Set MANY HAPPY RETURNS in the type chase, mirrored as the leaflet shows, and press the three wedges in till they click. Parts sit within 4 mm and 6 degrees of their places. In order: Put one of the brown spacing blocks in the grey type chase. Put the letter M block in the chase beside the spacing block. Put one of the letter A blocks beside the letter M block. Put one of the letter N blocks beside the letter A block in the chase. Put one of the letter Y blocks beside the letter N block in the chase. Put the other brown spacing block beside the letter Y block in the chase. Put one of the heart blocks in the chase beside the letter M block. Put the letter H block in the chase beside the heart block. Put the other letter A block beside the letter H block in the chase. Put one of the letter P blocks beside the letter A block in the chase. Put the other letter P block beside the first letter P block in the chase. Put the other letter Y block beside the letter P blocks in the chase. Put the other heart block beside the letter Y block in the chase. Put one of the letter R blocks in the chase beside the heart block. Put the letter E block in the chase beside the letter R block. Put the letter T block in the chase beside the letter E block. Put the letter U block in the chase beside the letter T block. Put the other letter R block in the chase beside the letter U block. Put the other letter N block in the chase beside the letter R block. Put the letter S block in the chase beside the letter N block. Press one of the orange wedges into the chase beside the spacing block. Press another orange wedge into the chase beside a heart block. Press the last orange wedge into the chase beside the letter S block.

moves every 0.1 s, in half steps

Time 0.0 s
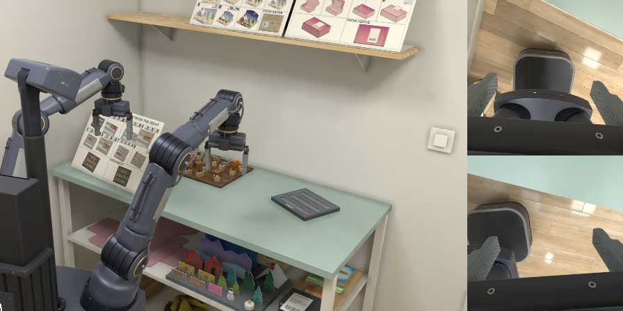C521 R500664639500600500597500474110e462626573 L401654680500600500597500474110e349628632

R499498498 L497498500
R497496500 L497496500
R497490500e500490500 L499490498e500490500
R497478500e500480500 L498480497e499480498
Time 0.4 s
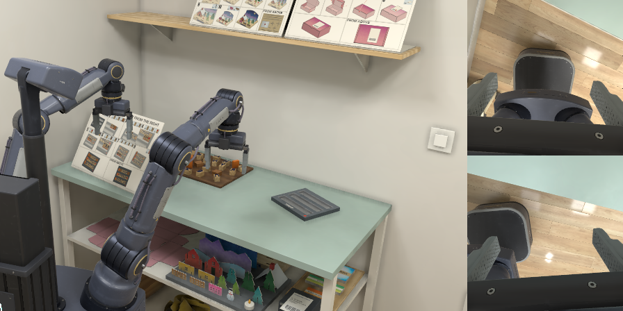C521 R500663639500600500597500474110e462625573 L402652680500600500597500474110e349628632

R498468497e500468500 L498470497e497468500
R498460497e500462500 L496462498e500462500
R497452500e501456502 L497452500e503458500
R497444500e501454504 L499444498e508456501
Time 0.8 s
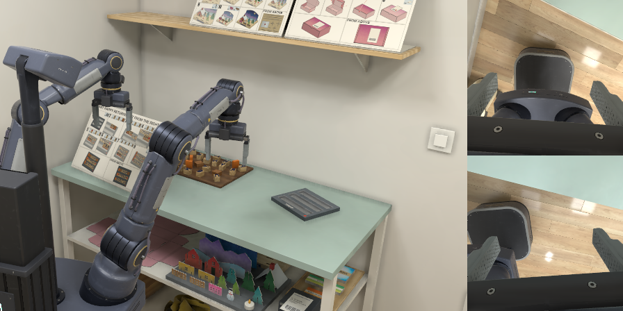C521 R500655639500600500597500474110e462618573 L401644680500600500597500474110e349620632

R499442498e501454504 L499444498e509454496
R499446498e501454502 L497446500e507452495
R498452497e501454502 L496452498e500454500
R496454498e500454500 L497454500e497456502
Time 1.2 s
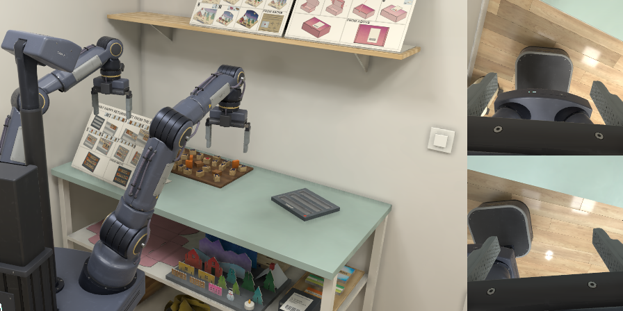C521 R501644638500600500597500474110e462608573 L401634680500600500597500474110e350610632

R496452498e500454500 L497452500e500454503
R497448500e501454502 L499448498e503452498
R499448498e501454502 L498448497e502452496
R499450498e500452503 L498448497e502452499
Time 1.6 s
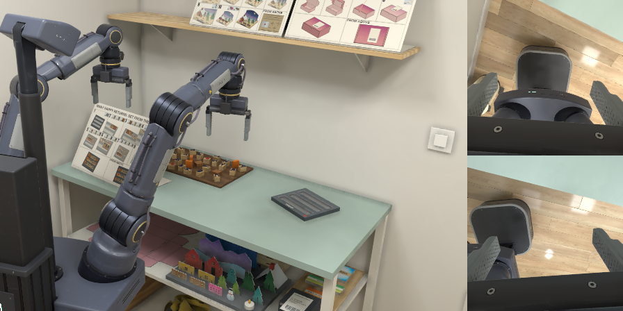C521 R501634639500600500597500474110e463598573 L401623680500600500597500474110e350601631

R498450497e498452501 L496450498e498452501
R496450498e498452501 L497452500e500454503
R496452498e500454500 L497452500e498454504
R497448500e501452502 L499448498e502452499
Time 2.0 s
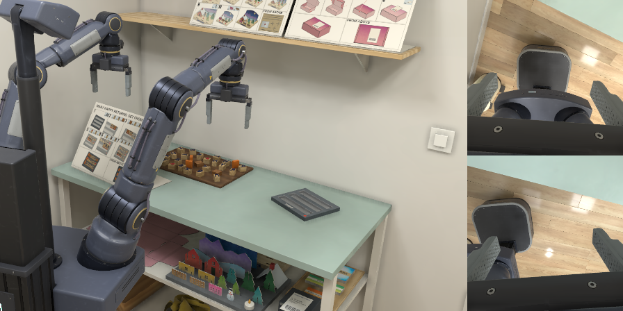C521 R500624639500600500597500474110e462588573 L401614680500600500597500474110e350591632

R497450500e501454502 L498450497e500454500
R499448498e500452503 L498450497e500452500
R498452497e498454501 L496452498e498454504
R496452498e500452500 L497452500e498454504
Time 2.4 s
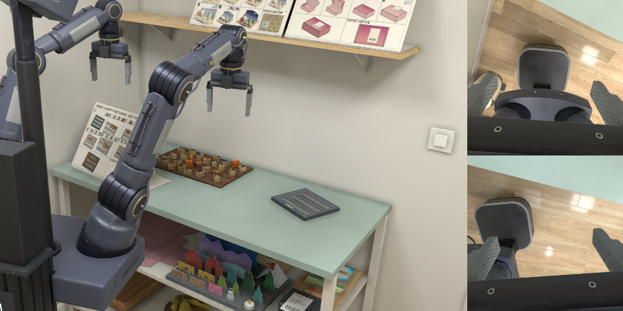C521 R500614639500600500597500474110e462578573 L402604680500600500597500474110e350581631

R496452498e500454500 L497452500e500454500
R497450500e501452502 L497450500e501454502
R499452498e500452500 L498452497e496454505
R498460497e500454500 L496460498e492454506
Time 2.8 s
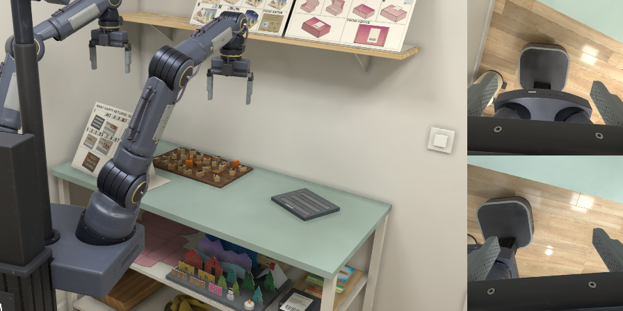C521 R501605639500600500597500474110e462568573 L402594680500600500597500474110e350571632

R496468498e499460498 L496468498e491458501
R496476498e500472500 L496478498e497472500
R497486500e500488500 Le500488500
hold
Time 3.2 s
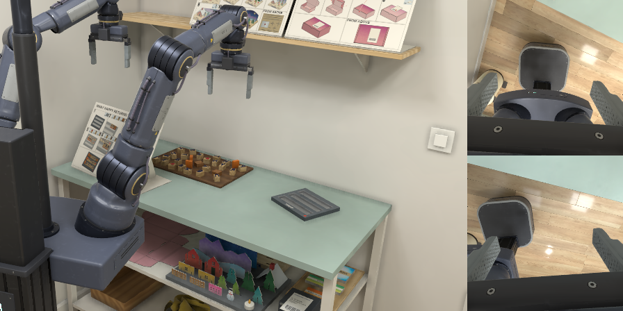C521 R500601639500600500597500474110e462562573 L401591680500600500597500474110e349565632

hold
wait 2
B500500498
B501501494
B503501487
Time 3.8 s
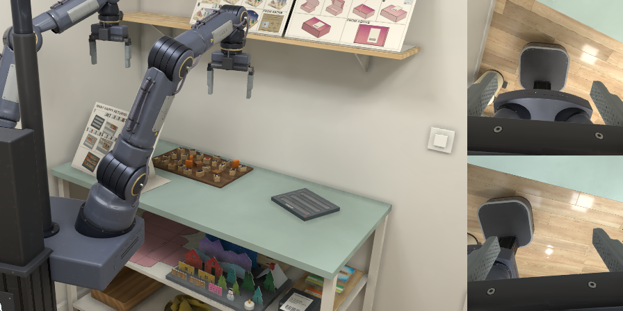C521 R501601638500600500596500474110e462562573 L402591680500600500597500474110e349565632

B504502480
B505502474
B506503468
B507504462
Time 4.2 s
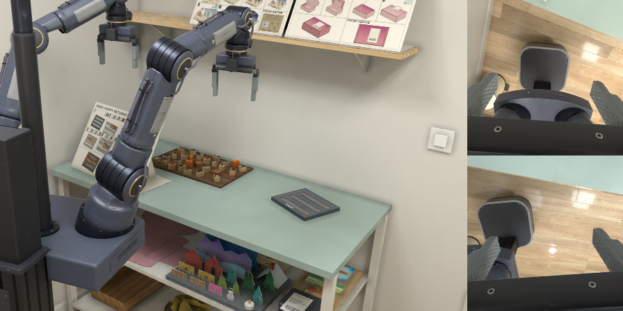C521 R505601631500600500594500467110e462562569 L409591680500600500594500467110e353565636

B508504456
B509504450
B510505445
L499498499 B512506440
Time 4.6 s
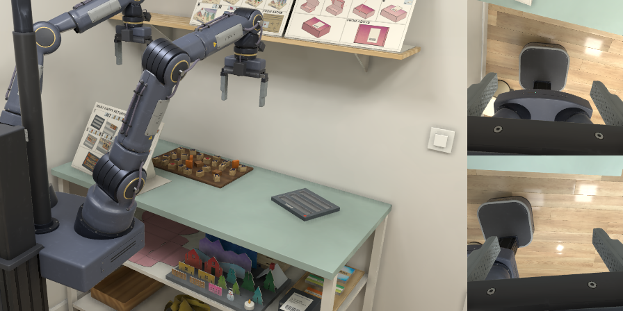C521 R511601617500600500589500454110e460562561 L423591679500600500589500454110e362565643

B513506436
B514506430
B514506427
B514506423
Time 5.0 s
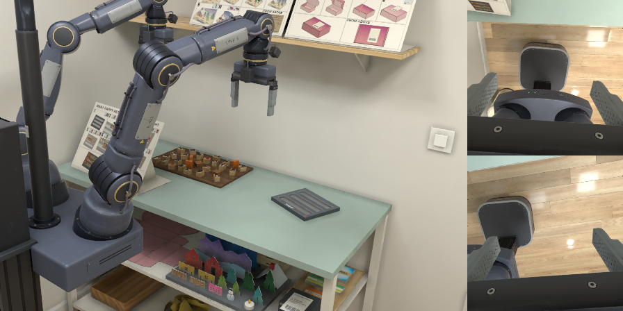C521 R517601597500600500578500438110e456562552 L443591674500600500579500438110e375565651

B515507420
R496498498 B516507418
B517507415
B517507411
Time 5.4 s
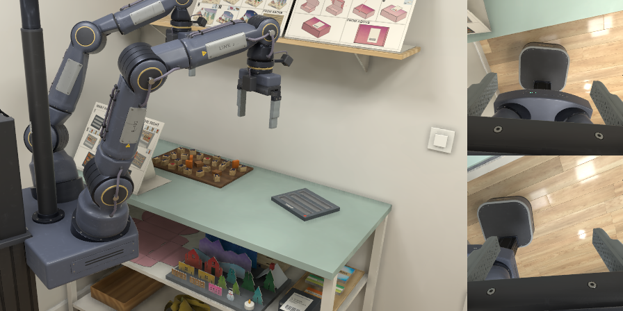C521 R518601571500600500562500421110e449562541 L464591663500600500562500422110e393565656

B517508410
B517508410
B517508410
B517507410
